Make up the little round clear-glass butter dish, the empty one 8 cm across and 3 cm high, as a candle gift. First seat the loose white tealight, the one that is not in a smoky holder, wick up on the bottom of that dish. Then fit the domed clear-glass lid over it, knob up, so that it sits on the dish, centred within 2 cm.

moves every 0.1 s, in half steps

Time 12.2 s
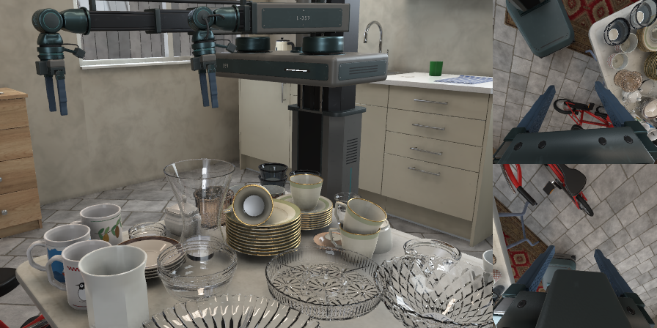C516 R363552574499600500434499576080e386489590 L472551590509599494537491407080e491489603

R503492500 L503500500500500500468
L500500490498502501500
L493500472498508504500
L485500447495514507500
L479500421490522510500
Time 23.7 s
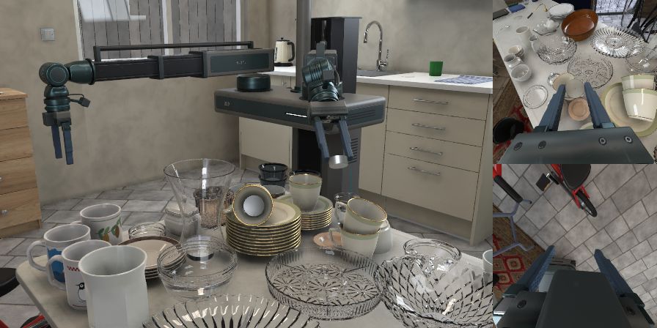C516 R363586574499600500434499576080e386524590 L546561483508562422400501490038e548524556

R502454499e485462497 L504474499e489462493
R502472499e485480497 L503490497e489480493
hold
R503496500 L503508500
hold
hold
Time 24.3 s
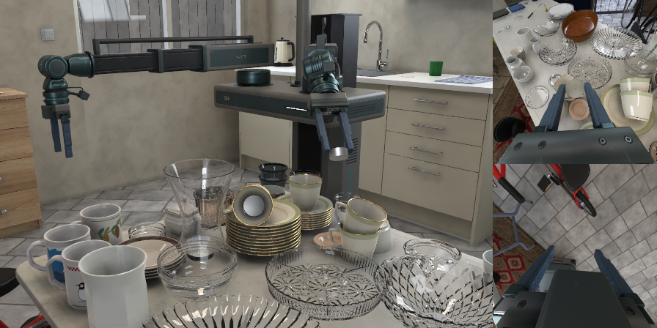C516 R363583574499600500434499576080e386519590 L546558483508564423400501490038e548519555

L489504496498504501500
L471502493498508501500
L450500492497510500500
L428498492494514499500
L413496492496518501500
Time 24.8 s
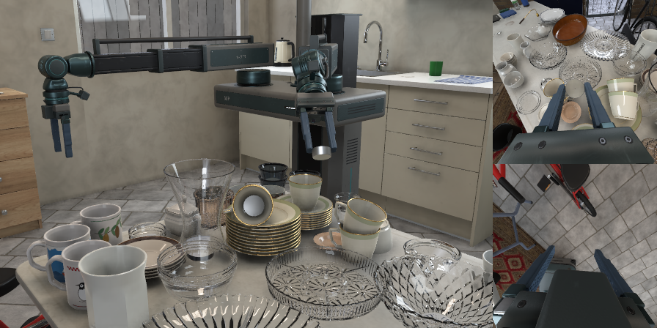C516 R363582574499600500434499576080e386519590 L537557482504562422400501496038e541519554

L403496492496520501500
L398496496494520502500
L398496499494520502500
L398496501496520501500
L397496504496518501500
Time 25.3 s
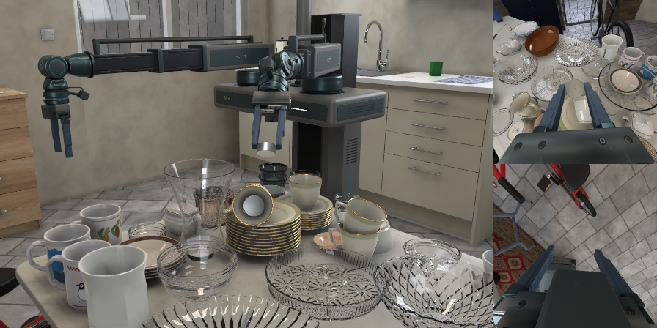C516 R363583574499600500434499576080e386519590 L506555481487558419401501516038e526519553

L399494506496518501500
L399494506494518502500
L398494509495514504500
L400496510497512503500
L401498512498512501500
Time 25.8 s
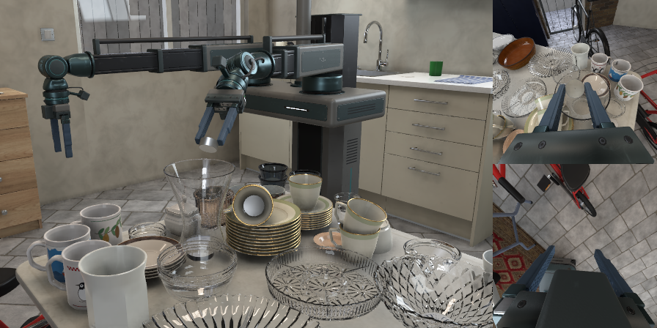C516 R363583574499600500434499576080e386519590 L477553483475554420405501530038e508519553

L402500510498510501500
L402510510504506499500
L405522511510502497500
L415538507519500495500
L430550506526498491500
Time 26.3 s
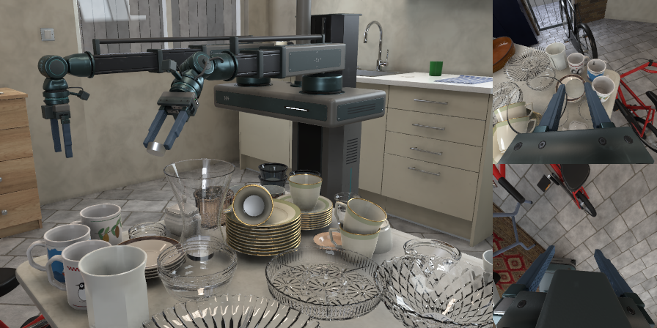C516 R363583574499600500434499576080e386519590 L452556486473559424406501534038e485519550

L454546504526496491500
L474536503522496492500
L490524503515498496500
L496514501509500498500
L500506500506500501500
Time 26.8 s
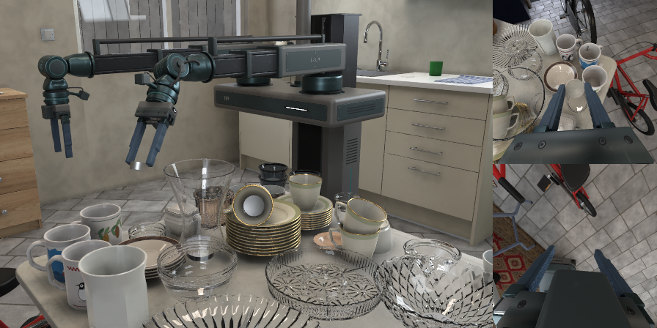C516 R363583574499600500434499576080e386519590 L441566487479575437405501532038e474519544

L503502500
hold
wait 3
L504498499
L506498498
hold
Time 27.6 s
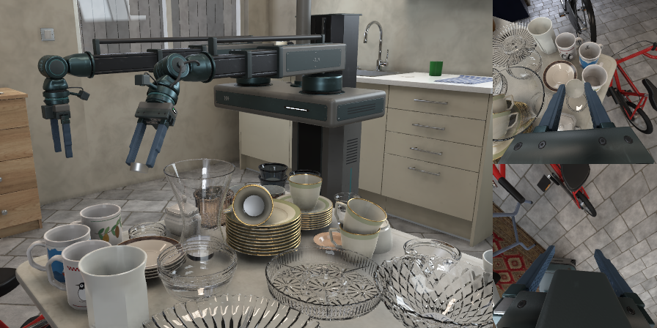C516 R363583574499600500434500576080e386519590 L442566487479575437405500532038e474519543

hold
hold
R503496500 L503502500
R503506500e483514498 L503514500e480514498
R502520499e483528498 L502528499e480528498
R502534499e482538497 L502542499e481538495
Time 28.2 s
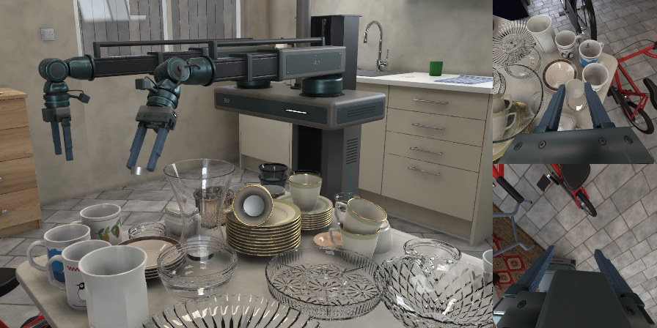C516 R363586574499600500434500576080e386522590 L442569487479575437405500532038e474522543

R503546500e483544498 L503552500e479544494
R503548500e483544498 L503554500e481544492
R503548500e483542498 L504550499497500500500e481542495
R502546499e483542498 L503548497e482542497
R502548499e483542498 L502550499e482542497
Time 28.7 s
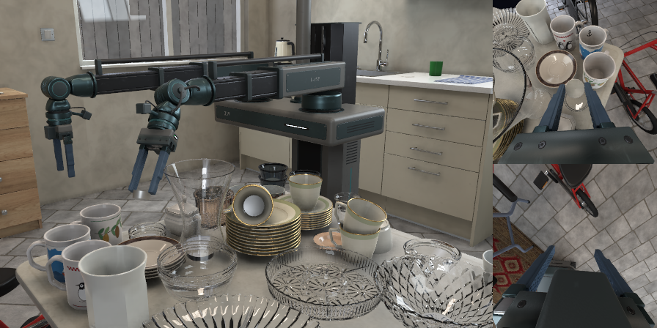C516 R363598574499600500434500576080e386535590 L442583486480576438405501532038e474535542

R503548500e483542498 L503550500e483542496
R503546500e484542500 L503548500e485542497
R503542500e483542498 L503542500e484542500
R502532499e485540497 L502532499e485540504
R502514499e485522497 L502516499e486522501
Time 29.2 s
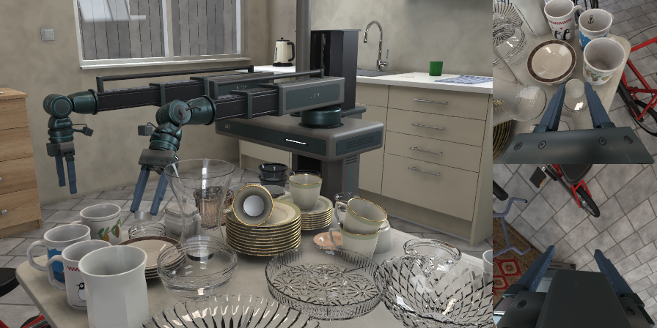C516 R363610574499600500434500576080e386547590 L442594486480575437405501532038e474547543

hold
hold
L505504503504500499500
L508512504509500498500
L508522504516500494500
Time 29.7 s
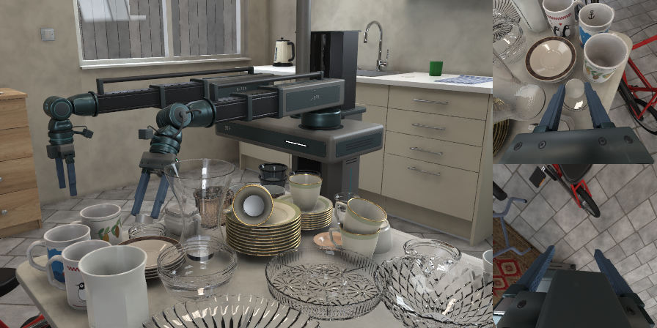C516 R363611574499600500434500576080e385548590 L442595487480577439405501532038e474548542

L508530504522500492500
L506524501519500495500
L503516500513500497500
hold
L503502500502500499500
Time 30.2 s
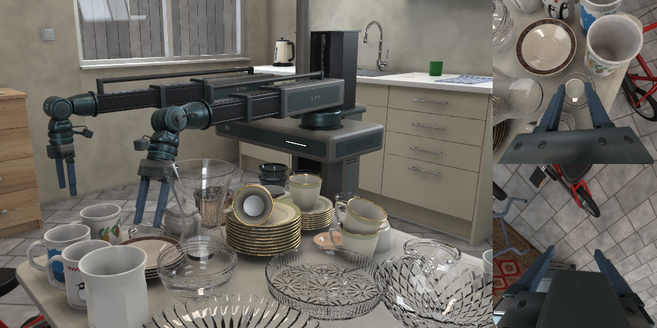C516 R363611574499600500434500576080e385548590 L443601487484586451405501532038e472548536

hold
hold
hold
L501500502501500502500
hold
L501504502504500499500
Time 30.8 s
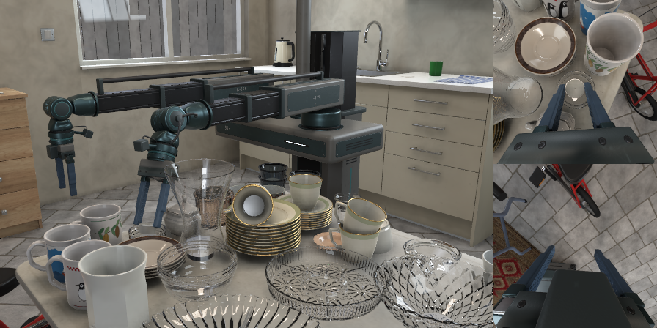C516 R363611574499600500434500576080e385548590 L443602488484586452405500532038e472548536

L503508500509500498500
L502510499510500497500
L502510499512500495500
L503510500512500495500
L503510500512500495500
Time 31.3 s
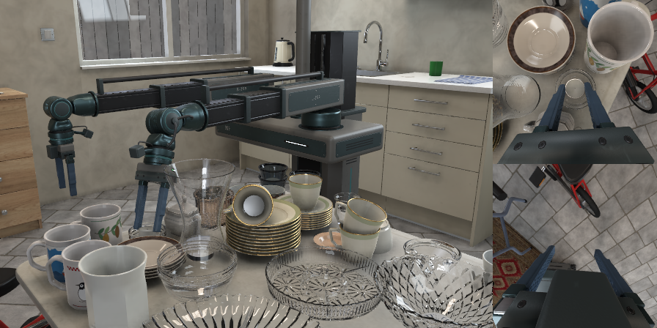C516 R363611574499600500434500576080e385548590 L443605488487591460405501532038e470548531

L503510500513500497500
L503510500513500497500
L503508500510500497500
L503506500510500497500
L503504500509500498500
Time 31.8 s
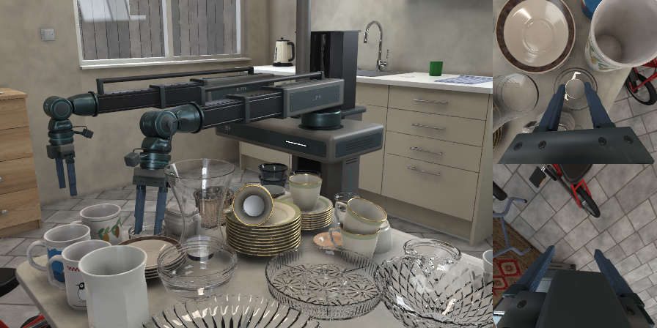C516 R363611574499600500434500576080e385547590 L443607488490595469405501532038e467547525

L503498500498500501500
hold
hold
hold
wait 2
L503500500502500499510
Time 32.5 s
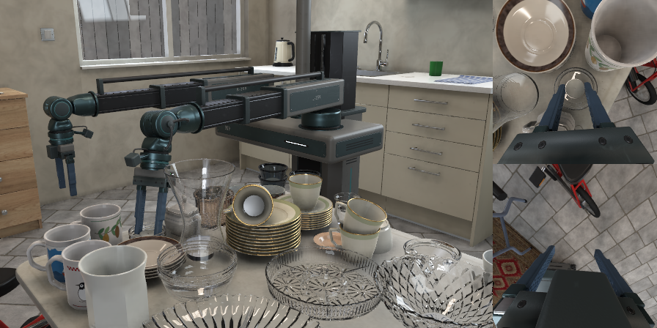C516 R363611574499600500434500576080e386548590 L443607488490595470405500532038e468548525

L503500500502500499504
hold
L502496499496502501500
L502492499491504502500
L503486500485502504496
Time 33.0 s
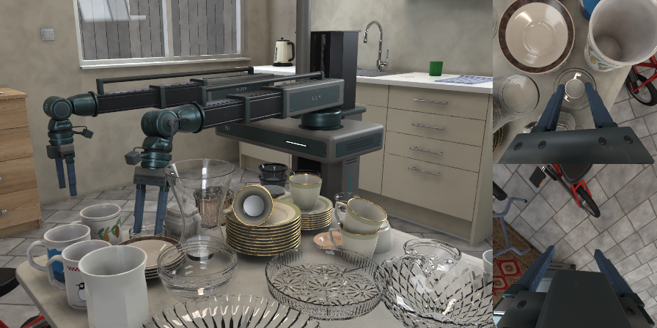C516 R363611574499600500434499576080e385548590 L443606488490594467406501533042e468548527

L503480500479500507500
L500472500475500510500
L502466499472500510500
L504462499470500511500
L502458499470500511500
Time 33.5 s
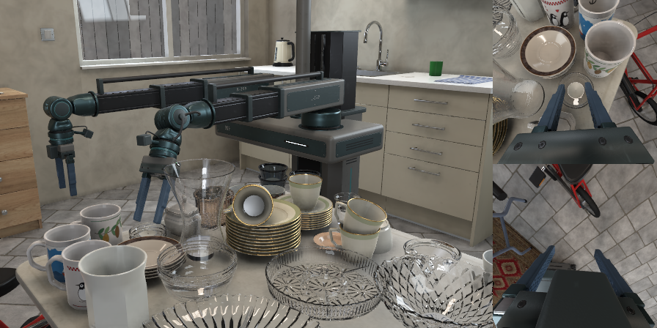C516 R363611574499600500434499576080e385548590 L443598488481580444406501533039e474548539

L500456500470500511500
L502452499470500511500
L503450497470500511500
L502454499474500509500
L501466502482500507500
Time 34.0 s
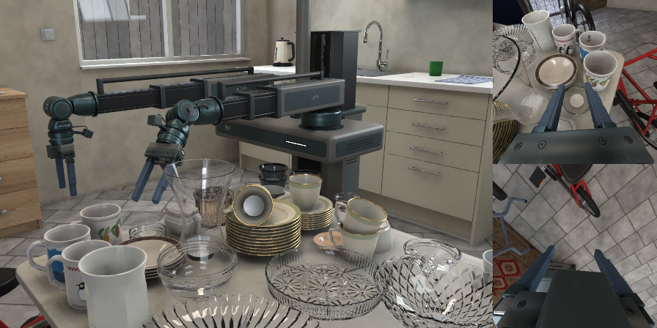C516 R363611574499600500434499576080e385548590 L443586488475561425406501533039e478548551

L503480500488500505500
L503490497
hold
hold
L503500500
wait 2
R503484500e483492498 L503492500e485492497
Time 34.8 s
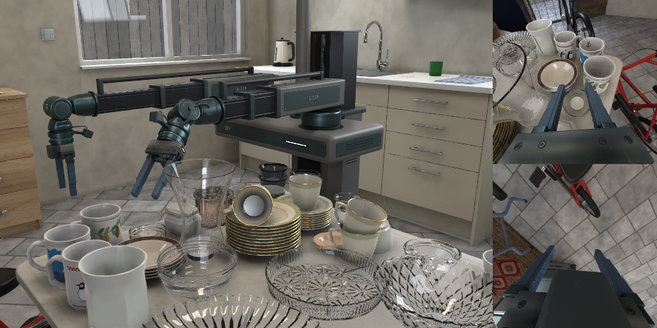C516 R363611574499600500434500576080e385548590 L443584488474558423405501533039e479548553

R503470500e483478498 L503478500e485478497
R503456500e483464498 L503464500e485464497
R502444499e483460498 L502452499e486460499
R502434499e483456498 L502442499e487456503
R503436500e483456498 L503446500e487456500
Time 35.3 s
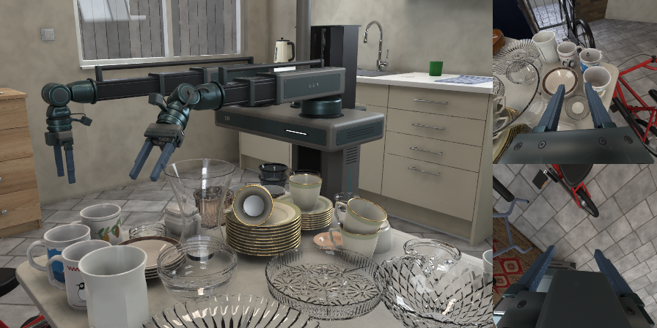C516 R363600574500600500434500576080e386538590 L443572488474557422405501533039e479538553

R503438500e483458498 L503452500e486458499
R502438499e483458498 L504452499e485458497
R502438499e483458498 L504452499e485458497
R503440500e483458498 L503454500e485458497
R503450500e483458498 L502464499e481458492
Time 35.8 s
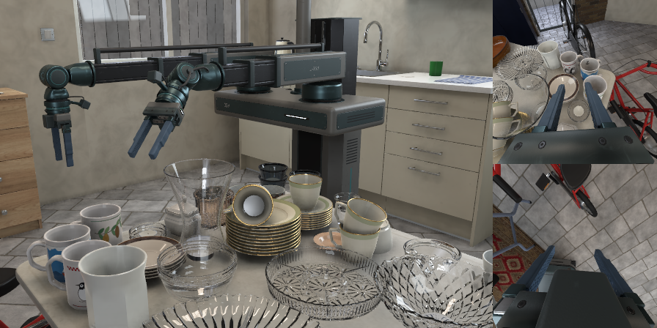C516 R363588574500600500434500576080e386526590 L443560488474557422405501533039e480526553

R503466500e483474498 L502480499e482474494
hold
hold
R502494499
hold
L504500499500500500506
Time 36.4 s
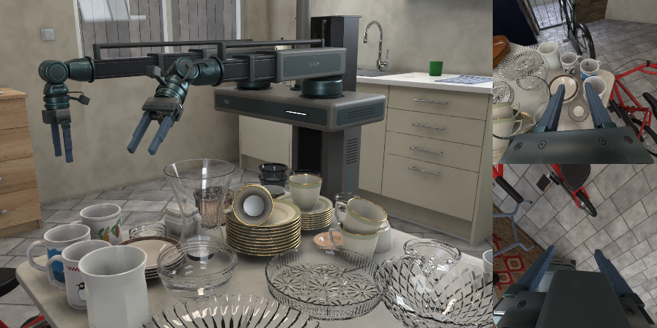C516 R363586574499600500434500576080e386522590 L443559488474558423405501533039e479522553

L511496494499498506500
L520492486500494513500
L535488476501488523500
L552482465501480533500
L568480454503476542500
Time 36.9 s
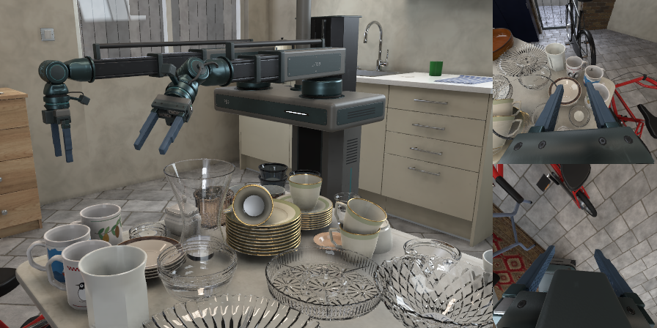C516 R363586574500600500434500576080e386522590 L448557484472555421404488526045e486522550

L578480446507474549500
L586484444510472554500
L589488445512472552500
L589494448515474553500
L590498449519474552500
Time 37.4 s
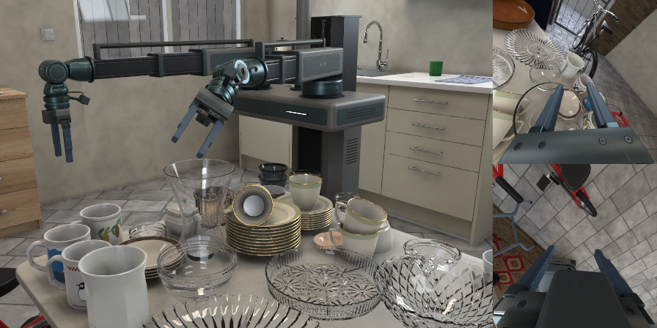C516 R363586574500600500434500576080e386522590 L472552468468548418421439495045e507522540

L593502452519474549500
L594504457521474550500
L595508461524474551500
L596510462524474548500
L597512467525472547500
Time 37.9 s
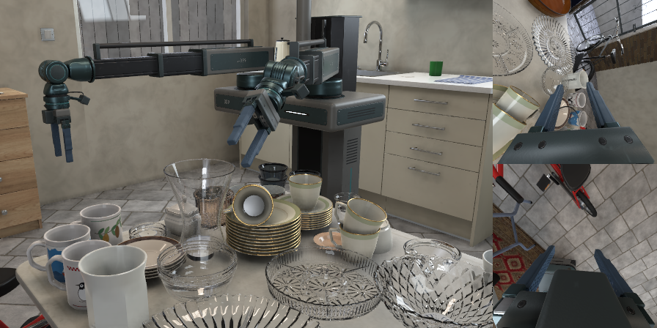C516 R363586574500600500434500576080e386522590 L498553456465549420462415464045e529522529

L598514471527472548500
L599512476527474548500
L599514478528474547500
L598516481527472545500
L598516484528472544500
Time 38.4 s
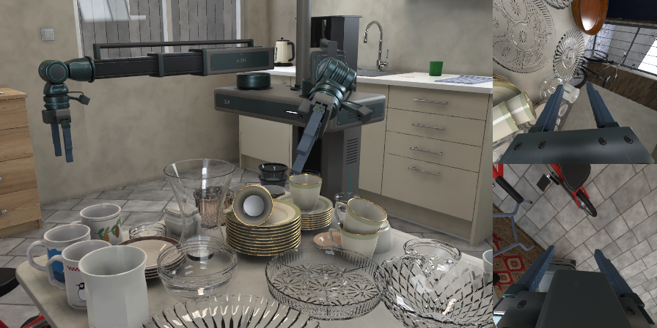C516 R363586574500600500434500576080e386522590 L521555450462553424509420440045e552522521

L599516488530472546500
L602516491530472546500
L601514494528472544500
L603514496528470544500
L602516499530470543500
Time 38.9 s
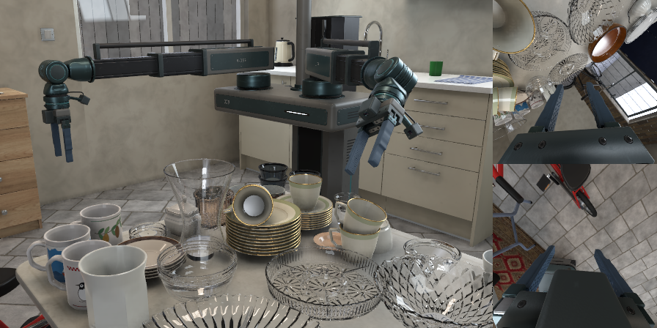C516 R363586574500600500434500576080e386522590 L551557447458556429559458431045e577522516

L602516499530470543500
L592514499526472538500
L578514500521476529500
L558512501515484521500
L540512501510490515500
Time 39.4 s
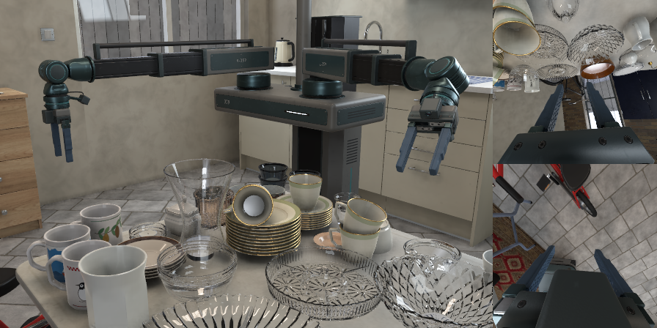C516 R363586574500600500434500576080e385522590 L573558447456558432581493442045e597522513

L521512501506494508500
hold
L503510500
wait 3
R503494500
R503502500e485510497 L503518497e486510499
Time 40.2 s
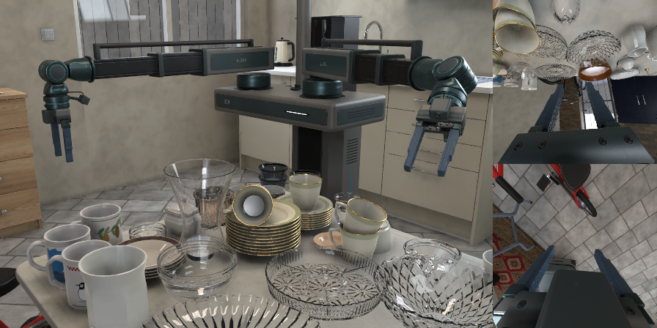C516 R363586574499600500434500576080e386522590 L576558447456559433583500445045e599522513

R503516500e483524498 L504532499e486524499
R502530499e483536498 L503546500e484536500
R502542499e483542498 L503556500e483542498
R503550500e485544497 L502566499e483544496
R503550500e486544499 L502564499e483544496
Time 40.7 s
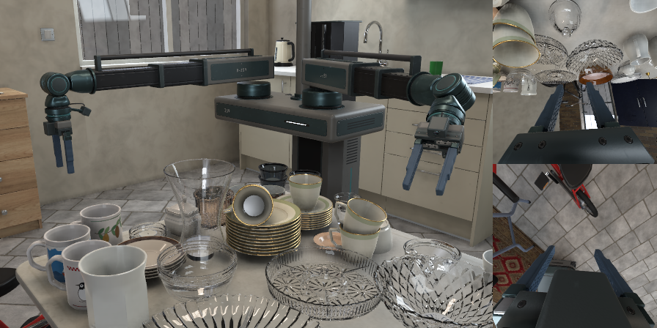C516 R364595574500600500434500576080e385532590 L576568447456560433583500445045e599532512

R503550500e485542497 L503560500e486542499
R503550500e485542497 L503558500e487542500
R502548499e485542497 L503558500e487542500
R502548499e485542497 L503558500e487542500
R503548500e486542499 L503558500e487542500
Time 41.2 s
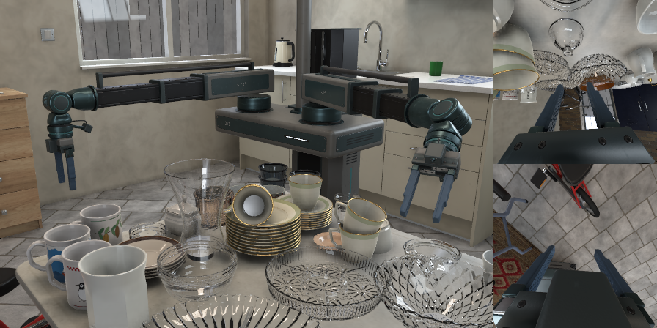C516 R363607574499600500434500576080e385545590 L576580447456560433583500445045e599545512

R503546500e486542499 L503554500e487542500
R500536500e485542497 L503544500e490542503
R500520500e485528497 L503530500e490528503
hold
hold
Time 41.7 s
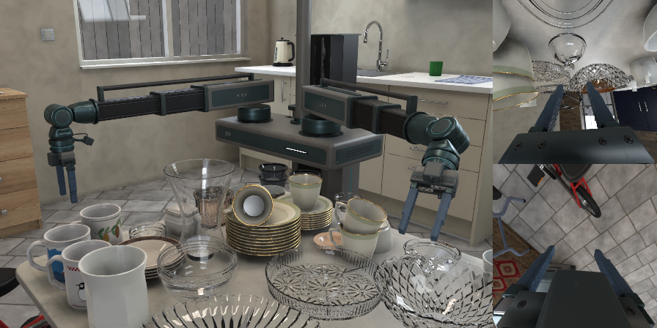C516 R363617574499600500434499576080e385553590 L576589447455559432583500445045e599553513

L497508505
L490510510
L494510508
hold
hold
hold
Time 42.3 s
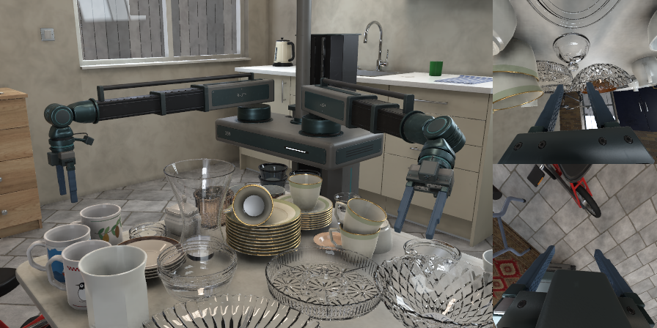C516 R363616574499600500434500576080e385553590 L575589449456559433583500445045e597553514

hold
R503498500 L503514500
R503512500e487518497 L503526500e487518500
R503528500e487534497 L503544500e487534500
R502538499e486542499 L502554499e486542499
R502538499e486544499 L502554499e486544499
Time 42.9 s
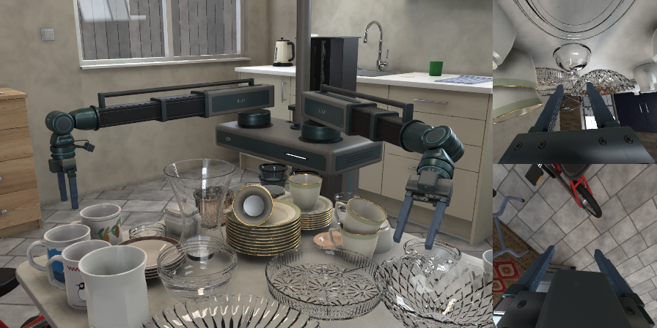C516 R364622574499600500434499576080e385559590 L575594449456559432583500445045e597559514

R502530499e486538499 L503546500e487538500
R503514500e486522499 L503530500e488522502
hold
hold
hold
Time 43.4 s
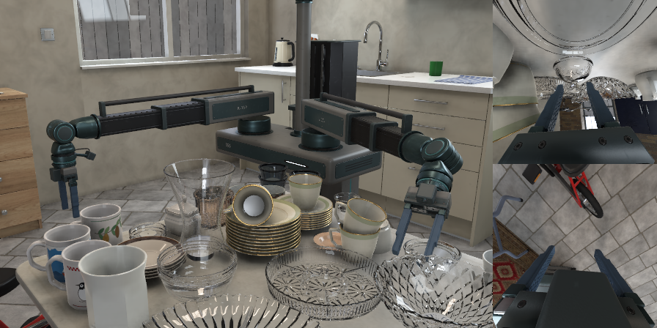C516 R364628574500600500434500576080e385565590 L575600449456559432583500445045e597565514

hold
L503510500500500500469
hold
hold
hold
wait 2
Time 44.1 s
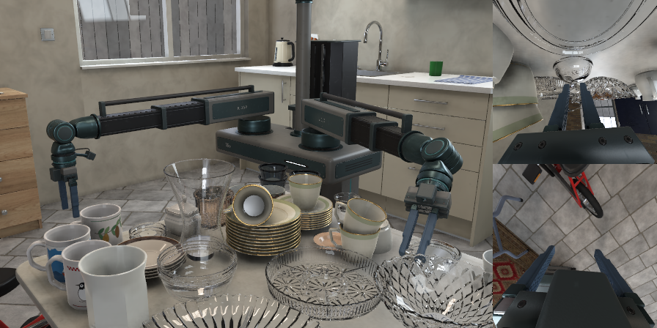C516 R364628574499600500434499576080e385565590 L575600449456559432583499445019e597565514

L502508499500500500492
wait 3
R500490500 L503506500
R500482500e486488499 L503498500e488488502
R503470500e487476497 L503486500e488476502
R503458500e487466497 L503474500e488466502
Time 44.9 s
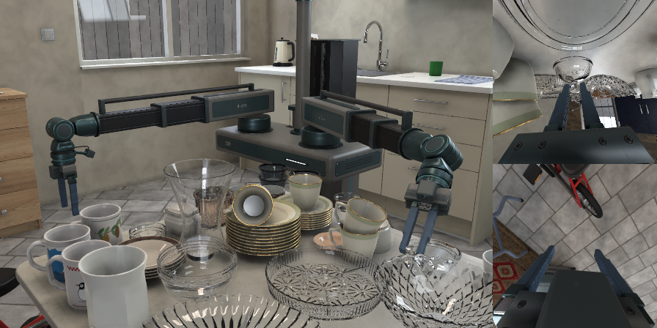C516 R363626574499600500434499576080e385562590 L575599449456559432583499445019e597562514

R503448500e487460497 L503462500e490460503
R502440499e487456497 L503454500e491456505
R502436499e487456497 L503454500500500500500e491456505
R503436500e486458499 L503456500e490458503
R503438500e486458499 L503460500e488458502
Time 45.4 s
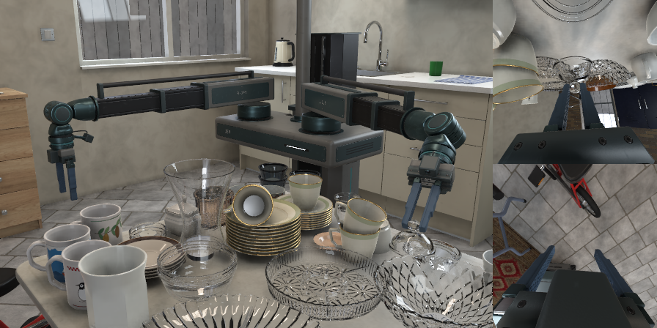C516 R363614574499600500434499576080e385550590 L575586449455557432583499445019e598550515

R503436500e486458499 L503460500e487458500
R502438499e485458497 L502460499e487458500
R502436499e485458497 L502458499e487458500
R503436500e486458499 L503460500e487458500
R503436500e486458499 L503460500e488458502
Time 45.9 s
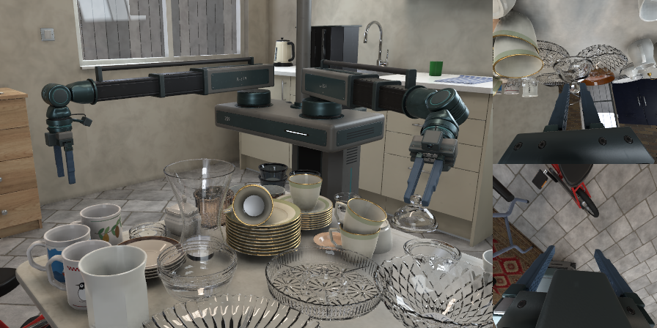C516 R363601574500600500434500576080e385537590 L575572449455557431583499445019e598537515

R503436500e485458497 L503460500e487458500
R502438499e485458497 L503462500e487458500
R502438499e485458497 L503462500e487458500
R503438500e485458497 L502460499e487458500
R503440500e486458499 L503464500e486458499
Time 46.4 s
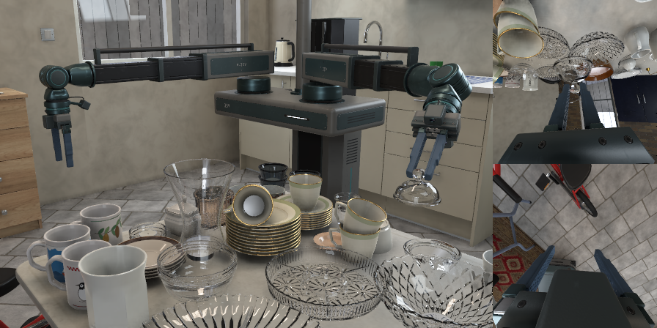C516 R363588574500600500434500576080e386525590 L575559449455557432583499445019e598525515

R503450500e483458498 L503472500e485458497
R503464500e483470498 L503484500e485470497
R503480500e483488498 Le486488499
R502492499e483498498
hold
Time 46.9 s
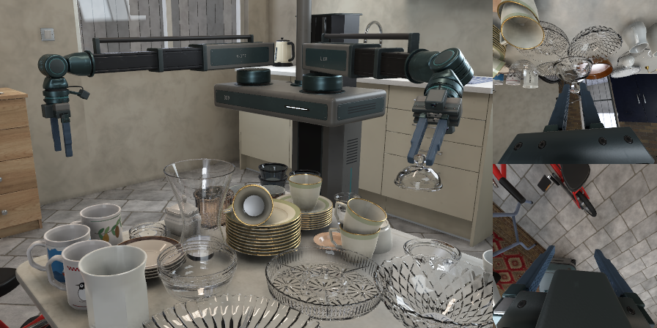C516 R364582574500600500434500576080e386518590 L575554449456559432583499445019e598518514

L503508500
hold
L502508499
L491508502
L478506505498498501500
L456504510497496503500
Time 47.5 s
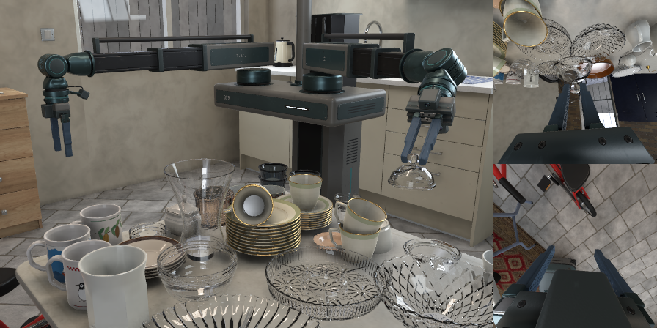C516 R363582574499600500434499576080e386518590 L572554449456558432584499445019e595518515

L433502513497496503500
L416502517497496503500
L407500519497494503500
L403498520495494504500
L400498520495494504500
